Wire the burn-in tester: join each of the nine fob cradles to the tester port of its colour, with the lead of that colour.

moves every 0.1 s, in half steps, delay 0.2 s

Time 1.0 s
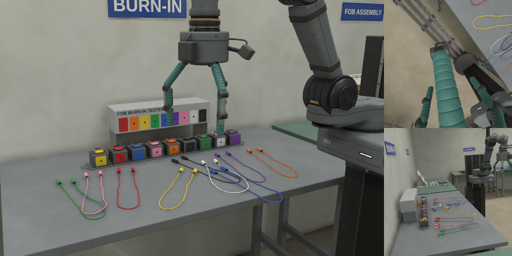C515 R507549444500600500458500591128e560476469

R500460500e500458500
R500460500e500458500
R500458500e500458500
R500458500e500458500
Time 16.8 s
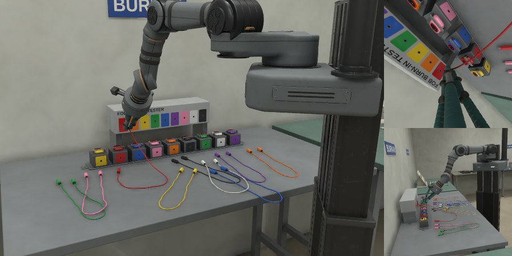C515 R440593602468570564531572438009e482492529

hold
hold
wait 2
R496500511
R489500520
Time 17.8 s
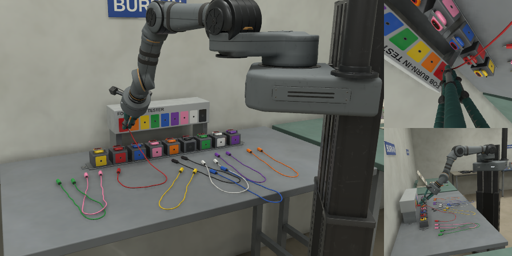C515 R438593606469570564531572437009e481493530

R493496517
R490494526
R489494532504498501500
R490492534507500503500
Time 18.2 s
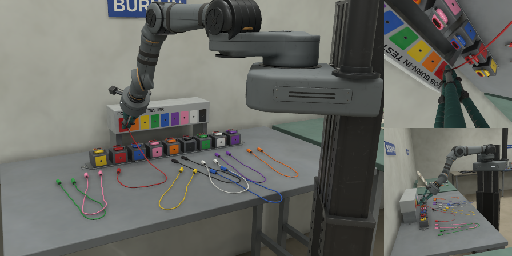C515 R438593607469570564531572437009e481494532

R491492530
hold
R494498515504500501500
R498502502502500500500
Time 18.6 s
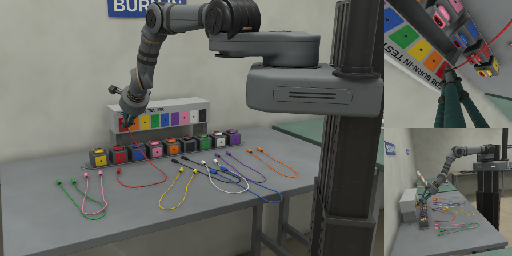C515 R437593609468570564531571437009e480494533

R498502500
hold
hold
hold
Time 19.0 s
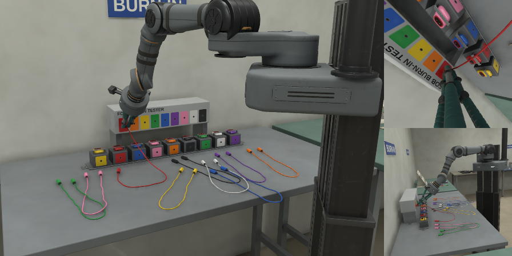C515 R437593608469570565531572438009e480494532

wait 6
R500500500500500500519
hold
R500500498
R503496495
R511488480
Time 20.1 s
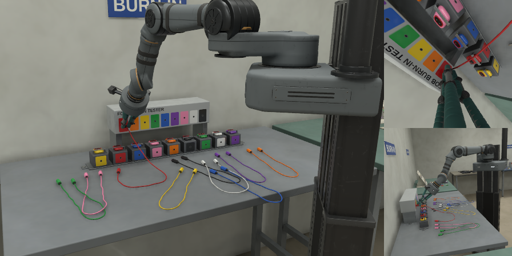C515 R437593608469570565531572438015e480494532

R518484460
R523484435500504500500
R526490414500508500500
R518510404500514500500
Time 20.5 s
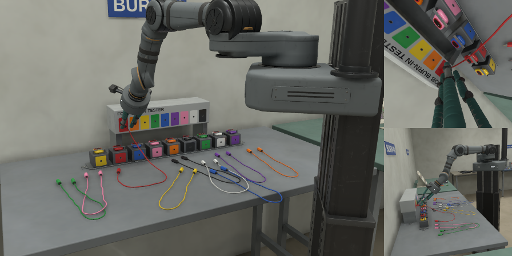C515 R438591606469569565531572438028e482491529

R509530401500518500500
R502548404500522498500
R498556407500522498500
R497560409500522498500
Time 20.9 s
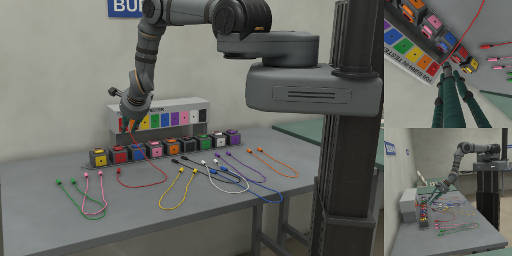C515 R443591587472569567526572436028e479488516

R495562412500520498500
R495570424502516500500
R496576444502514500500
R499566470
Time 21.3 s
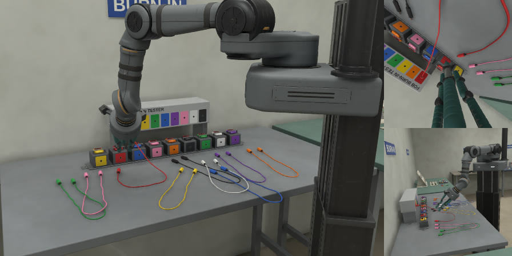C515 R442603568483570570516572432028e470498501

R499548492
R500526500498500500500
hold
hold
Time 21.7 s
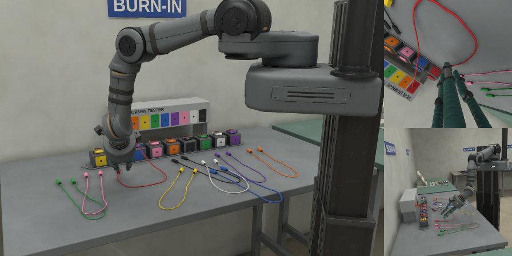C515 R441617558489569572511572432028e466512495

hold
R490504512500502500496
R480508524498504500492
R475514533
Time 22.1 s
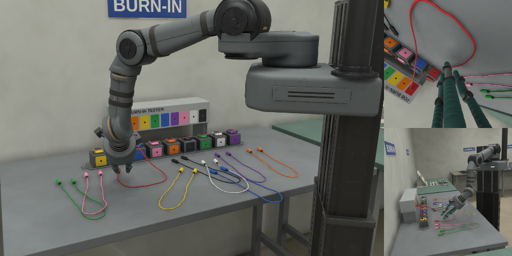C515 R441619558489569571511572431028e466513495

R475516535500502502495
R483518529
R488516522
R494514513
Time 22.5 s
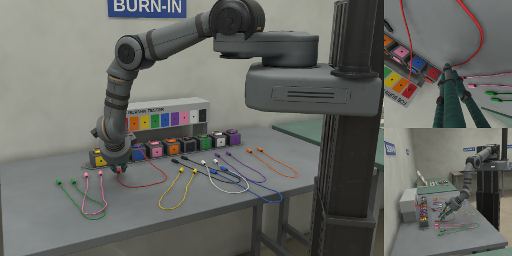C515 R436622564491570571509572431017e465517499

R499512506
R498510502
R500508500500500500483
R500510500
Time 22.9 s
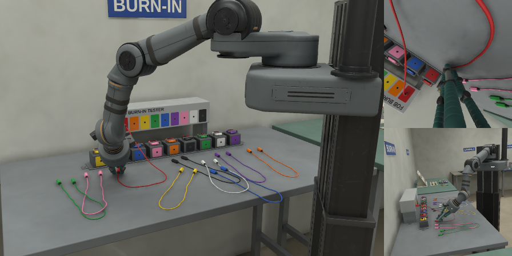C515 R435625567490569571508572431017e465521502

hold
R498508500
R498508500
hold
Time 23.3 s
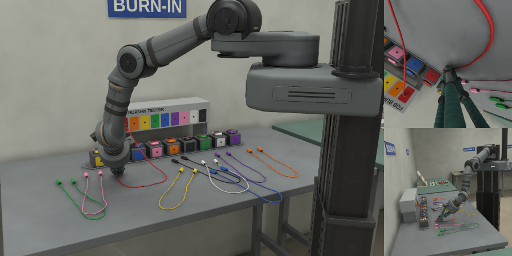C515 R435625567491569572508572431010e465522502

hold
hold
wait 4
R501492504498498500500
R503476508498494500500
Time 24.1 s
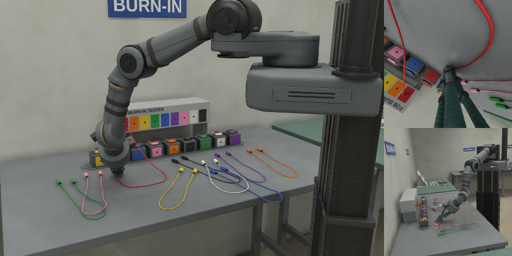C515 R435626567490569572508572432009e465522502

R511460514500478500500
R517458517500460500500
R524472522500456500500
R524490532500464500500
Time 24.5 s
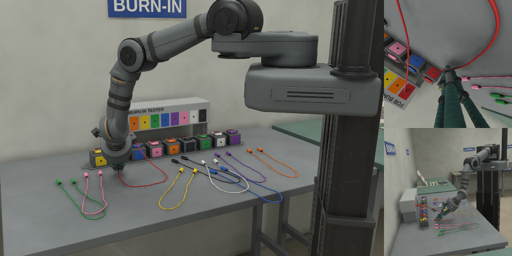C515 R435621569485569570514572432009e467516503

R515506538500478500500
R502514534
R495512521
R495504509
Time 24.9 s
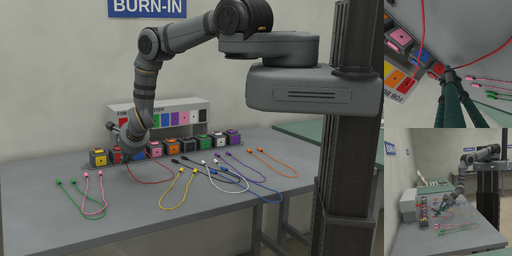C515 R440618575468569565530572437009e478512513

hold
hold
hold
hold
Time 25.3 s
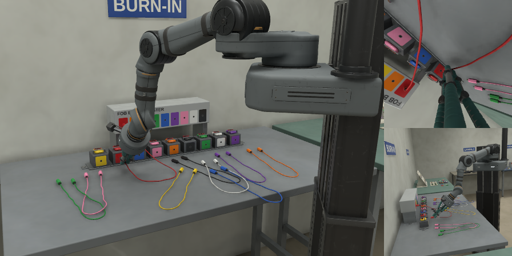C515 R440619578468569564531572438009e478513515

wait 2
R497500505
R494500511
R493500515498498500500
R493500515
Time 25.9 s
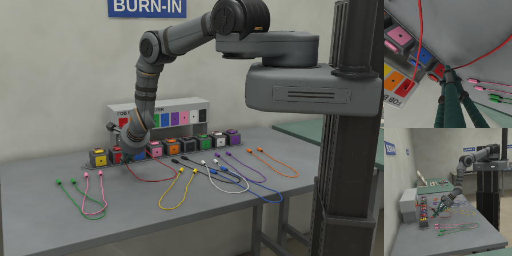C515 R439619579468569564531572438009e478513515

R493498515500500500500
R494498513
R493496517502500502500
R490496524
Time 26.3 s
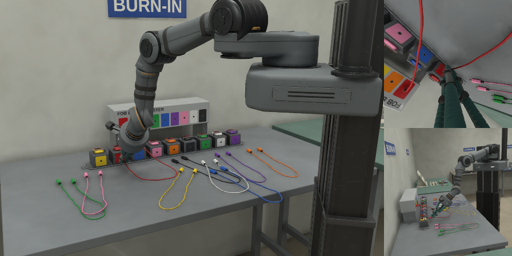C515 R438619582468570563531571437009e478514517

R489496528505500503500
R487492531
R487490531
R490492524
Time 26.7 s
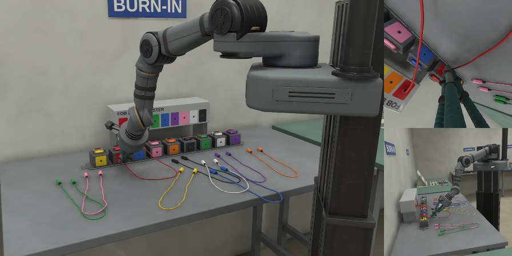C515 R438620583467570563531571437009e478514518

R494496513504500501500
R498500502
R500500500
hold
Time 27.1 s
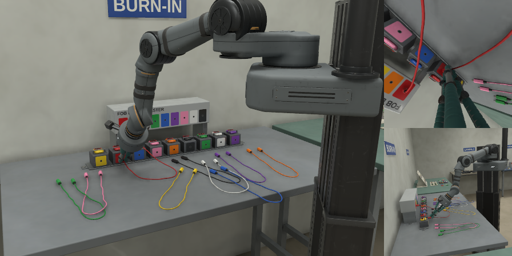C515 R437619583468571563532571437009e478514519

R500500500500500500500
hold
hold
hold
hold
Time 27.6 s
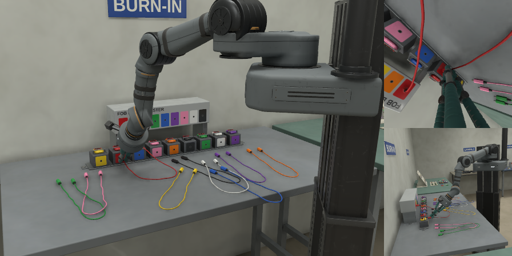C515 R437619583467570564531572438009e478514518

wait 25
R500500500500500500519
R502498498
hold
R501494496
R506484485
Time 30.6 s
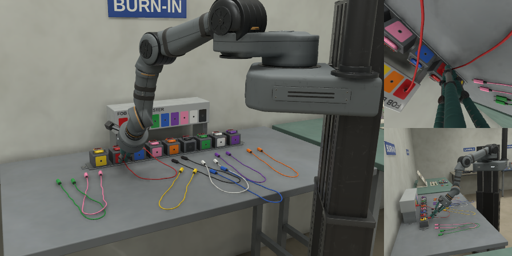C515 R437619583467570564531572438012e478514518

R507472468
R503466445500506500500
R491468424500514500500
R473480411502520498500
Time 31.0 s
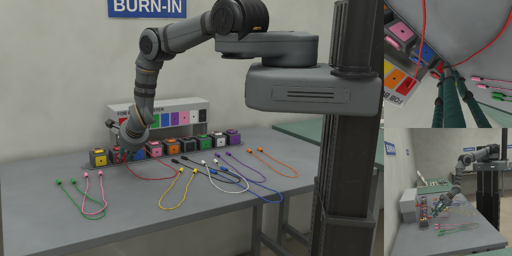C515 R439616580467570564531572438028e478510515

R460496409502524498500
R456516418500522498500
R458528434500518498500
R471534462
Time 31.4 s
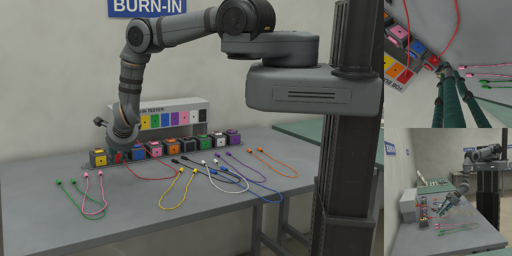C515 R433611562475570568523572434028e470506500

R485534484500504500500
R498520498
R500506500
hold
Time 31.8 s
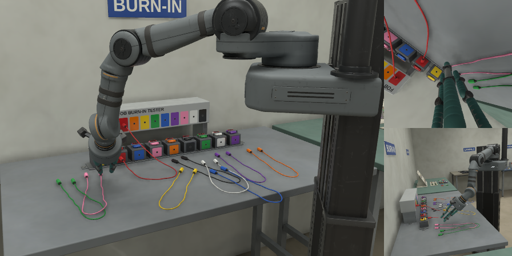C515 R427618553482570569518572433028e463513491

hold
R487504508500498500496
R479508518500498500492
R474514527498498502500
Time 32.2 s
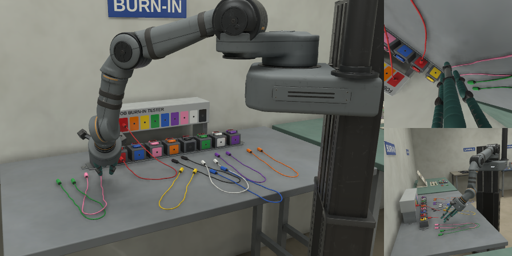C515 R427619553482570569518572433028e463514491

R474516529498498502494
R480518526
R485518521
R492516514
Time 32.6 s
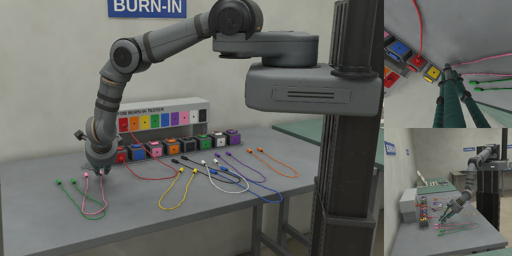C515 R422622558480570569518572433017e462518495

R495512507
R498510502
R500508500500498500483
R500510500
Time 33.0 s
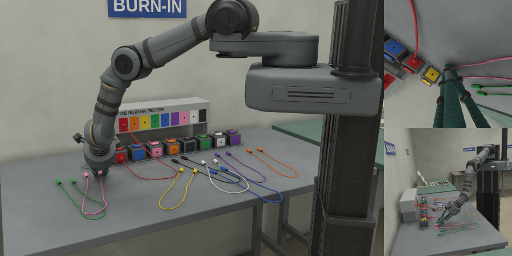C515 R420625561480570569518572433017e462523498

hold
R498510500
hold
hold
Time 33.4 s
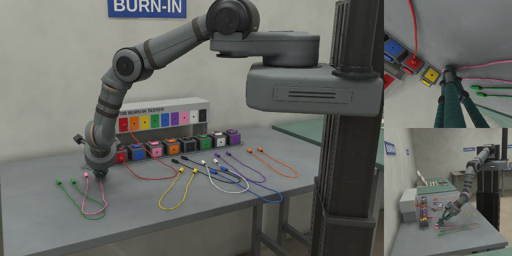C515 R420625561480570569519572433010e463524498

hold
hold
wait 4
R510492498
R523474494
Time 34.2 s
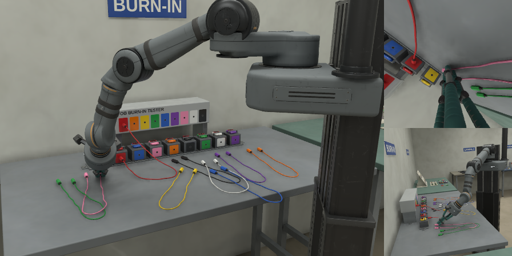C515 R420626561480569569519572433008e463524498

R539446489500498500500
R554428485500496500500
R567424490502494500500
R573432502502494500500
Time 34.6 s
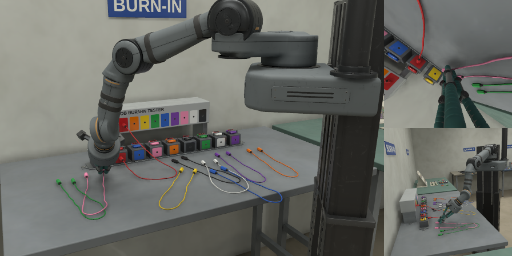C515 R424620560479570568520571433008e464516497

R580448519502492498500
R587464532500492498500
R591482543500492500500
R590494550500490500500
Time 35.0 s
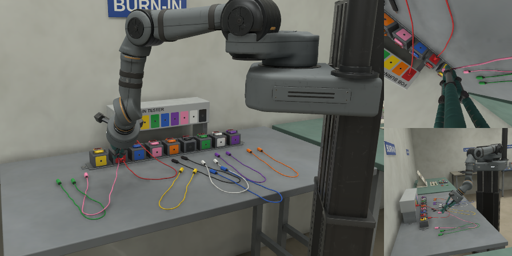C515 R440606559475570567523572434008e474499498

R588500554502490500500
R586502554500490500500
R584506555500490500500
R580508555500490500500
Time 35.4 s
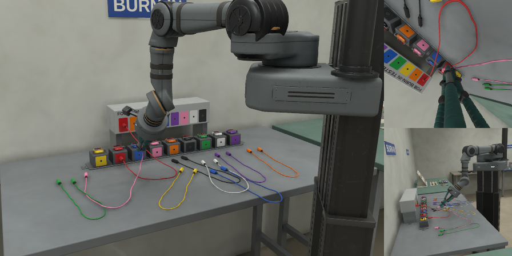C515 R459603569470569565528572436008e489495511

R561522559500492500500
R537536563500494500500
R509552563500494500500
R487560557
